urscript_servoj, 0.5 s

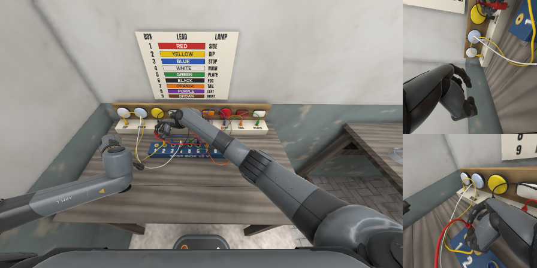R joints 54 1 -43 56 76 -51 23, 580 225 97, -52 60 -61, 82 55 -15, 0, tips 16 35 108, 25 58 109, 6 45 63, -14 44 56. L joints 8 80 -47 135 -8 -97 62, 443 393 159, 2 74 -67, -97 -15 -20, 10, tips 18 -27 108, 26 -65 109, 6 -44 75, -13 -40 67. Torso joints 739. Base. Head 0 49. Camera 129 0 631, 66 0 -75, 0 -100 0
servoj([0.9340, 0.0227, -0.7426, 0.9851, 1.3324, -0.8962, 0.4026]) # right
rq_move(254) # right
set_thumb([0.016, 0.035, 0.108]) # right
set_index([0.025, 0.058, 0.109]) # right
set_middle([0.006, 0.045, 0.063]) # right
set_ring([-0.014, 0.044, 0.056]) # right
servoj([0.1329, 1.3963, -0.8157, 2.3645, -0.1346, -1.6938, 1.0851]) # left
rq_move(227) # left
set_thumb([0.018, -0.027, 0.108]) # left
set_index([0.026, -0.065, 0.109]) # left
set_middle([0.006, -0.044, 0.075]) # left
set_ring([-0.013, -0.040, 0.067]) # left
set_torso([0.739])
set_base([0.000, 0.000, 0.0000])
set_head([0.0000, 0.8495])

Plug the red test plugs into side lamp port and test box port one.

servoj([0.9106, -0.0040, -0.7748, 0.9990, 1.2936, -0.8744, 0.4485]) # right
rq_move(255) # right
set_thumb([0.020, 0.045, 0.102]) # right
set_index([0.024, 0.048, 0.103]) # right
rq_move(226) # left
set_index([0.025, -0.065, 0.109]) # left
set_base([0.000, 0.000, -0.0001])
set_head([0.0019, 0.8501])
